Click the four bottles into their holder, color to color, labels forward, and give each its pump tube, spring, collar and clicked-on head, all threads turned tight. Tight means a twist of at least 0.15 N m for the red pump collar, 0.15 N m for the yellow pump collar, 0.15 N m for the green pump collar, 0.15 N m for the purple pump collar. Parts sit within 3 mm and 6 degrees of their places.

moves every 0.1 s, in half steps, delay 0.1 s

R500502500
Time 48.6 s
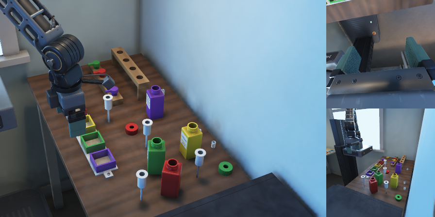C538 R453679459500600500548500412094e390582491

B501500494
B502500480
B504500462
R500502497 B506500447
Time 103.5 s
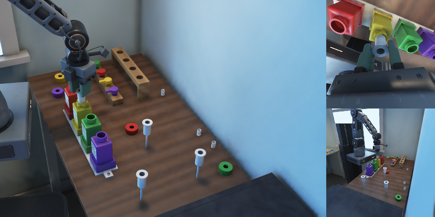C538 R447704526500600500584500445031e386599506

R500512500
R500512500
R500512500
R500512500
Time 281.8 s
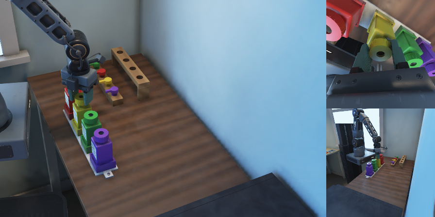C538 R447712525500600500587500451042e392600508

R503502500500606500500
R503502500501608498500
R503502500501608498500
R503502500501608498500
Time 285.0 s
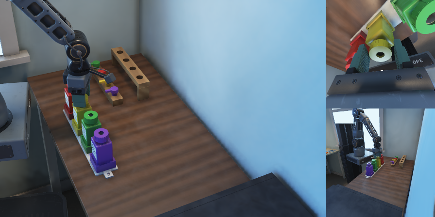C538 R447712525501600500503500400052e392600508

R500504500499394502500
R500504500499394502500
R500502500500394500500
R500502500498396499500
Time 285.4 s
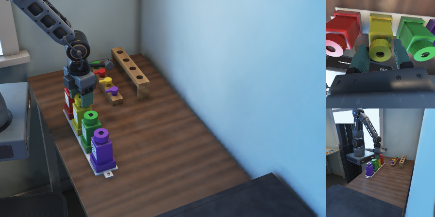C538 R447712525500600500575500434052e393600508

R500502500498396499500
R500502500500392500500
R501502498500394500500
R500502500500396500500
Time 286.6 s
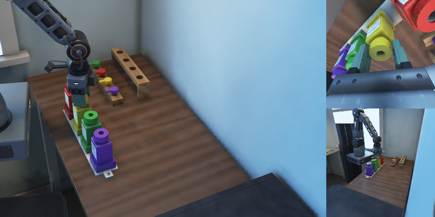C538 R447712525500600500502500600043e393600508

R501502498500498500500
hold
hold
hold
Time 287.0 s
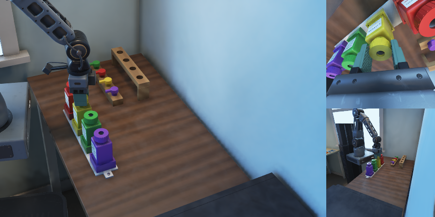C538 R447712526500600500496500600041e393600508

R500504500500528500500
R500504500500558500500
R500504500500580500500
R500504500500596500500
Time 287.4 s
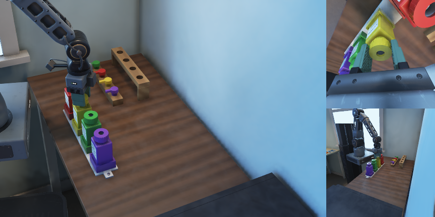C538 R447712525500600500525500597041e393600508

R500504500501606498500
R500504500501606498500
R500504500503606500500
R502504501503604500500
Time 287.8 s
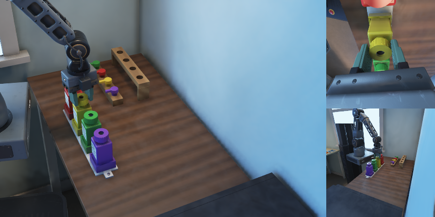C538 R447712525500600500587500550041e393600508

R502504501501606498500
R502504501501604498500
R503504500501604498500
R503504500501606498500
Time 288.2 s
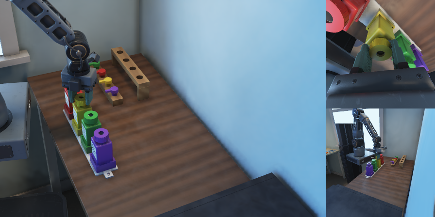C538 R447712525500600500596500472041e393600508

R503504500500606500500
R503504500500606500500
R504504501501606498500
R504504501501604498500
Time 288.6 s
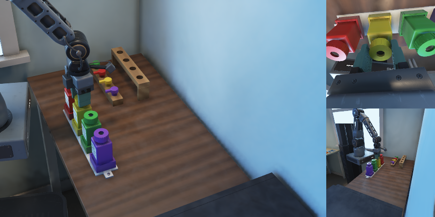C538 R447712525500600500546500411041e393600508

R503504500501604498500
R504504498501606498500
R504504498500606500500
R504504498500606500500
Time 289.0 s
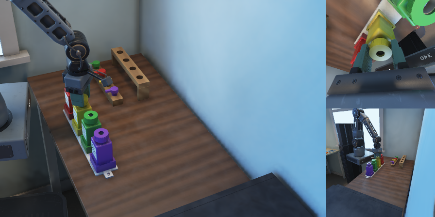C538 R447712526500600500467500406041e393600508

R504504498501604498500
R504504498501604498500
R504504498501604498500
R504504498501606498500
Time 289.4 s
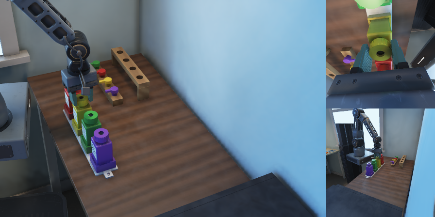C538 R447712526500600500409500459041e393600508

R503504497501606498500
R503504497501606498500
R503504497501604498500
R503504497498604499510
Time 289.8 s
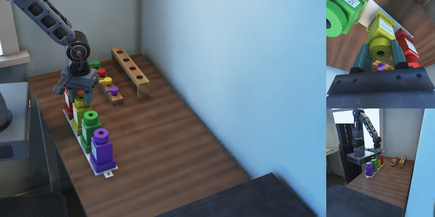C538 R447712526500600501407500537041e393600508

R503504497498588499500
R501504498500562500500
R501502498500512500500
R501502498498458499500
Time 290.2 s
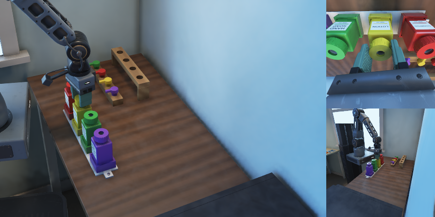C538 R447713526500600500441500581046e393600508

R501502498498422499500
R498502499500404500500
R500502500500394500500
R500502500500394500500
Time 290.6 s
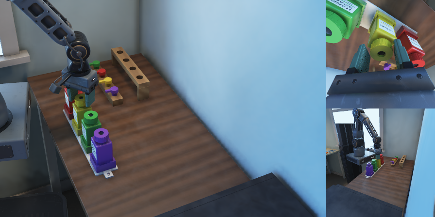C538 R447712525500600500405500532051e393600508

R500504500500394500500
R500504500500394500500
R500502500498394499500
R500502500498396499500
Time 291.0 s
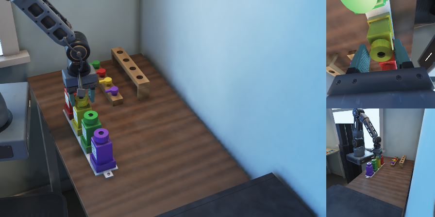C538 R447713525500600500412500453051e393600508

R500502500499394502500
R500502500499394502500
R500502500500394500500
R500502500500396500500
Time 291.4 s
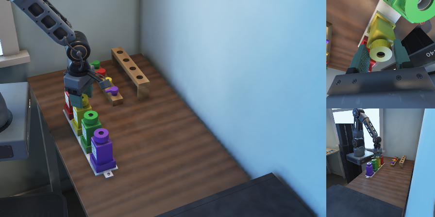C538 R447713525500600500474500404051e393600508

R500502500500394500500
R500502500500394500500
R500502500498394499500
R501502498498396499500
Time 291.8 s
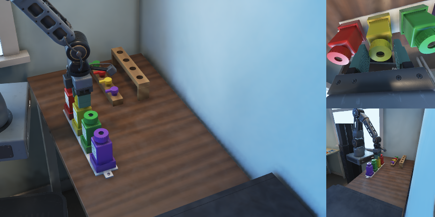C538 R447712525500600500552500414051e393600508

R500504500500396500500
R500504500499396502500
R500502500497394500500
R500502500498392499500
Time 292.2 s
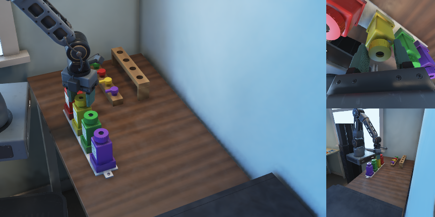C538 R447713525500600500598500478051e393600508

R500502500500396500500
R500502500500396500500
R500502500500396500500
R500502500500394500500
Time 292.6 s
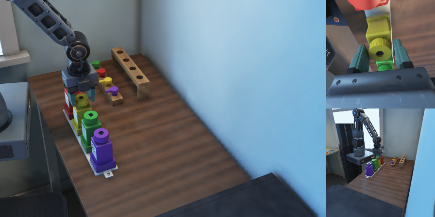C538 R447713525500600500583500555051e393600508

R500502500498396499500
R500502500498398499485
R500502500500412500500
R501502498500434500500
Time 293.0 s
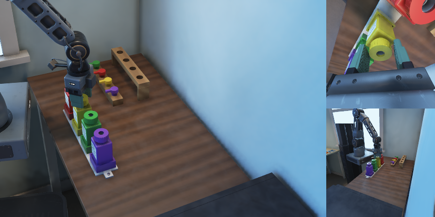C538 R447712526501600500520500598051e393600508

R501502498500462500500
hold
hold
hold
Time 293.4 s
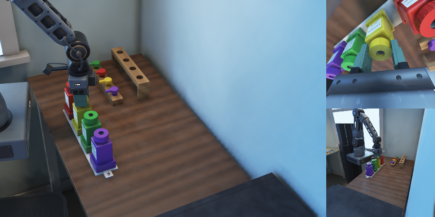C538 R448712526501600500496500600041e393600508

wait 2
R498502499500528500500
R498502499500558500500
R498504499500582500500
R500504500502598501500
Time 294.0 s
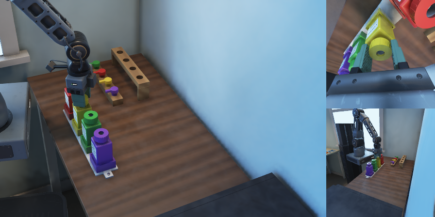C538 R448713525501600500525500597041e393600508

R500504500502604501500
R500504500500606500500
R500504500501604498500
R502504501501606498500
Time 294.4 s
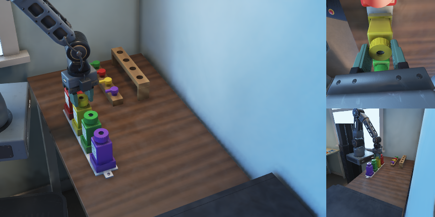C538 R447713525500600500587500550041e393600508

R502504501501606498500
R502504501501604498500
R503504503501606498500
R503504503501606498500
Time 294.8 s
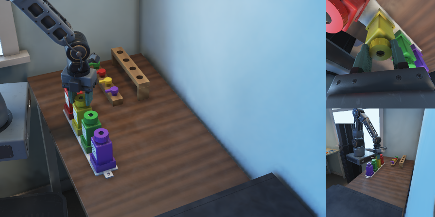C538 R447713525500600499596500472041e393600508

R504504501501606498500
R504504501501604498500
R504504501501606498500
R504504501501606498500
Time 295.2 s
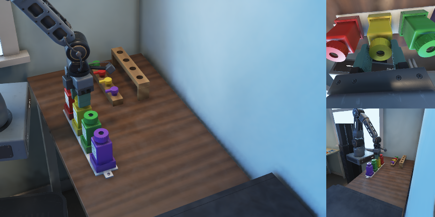C538 R447713525499600500546500411041e393600508

R506504499501606498500
R506504499501606498500
R506504499500606497500
R506504499500604497500
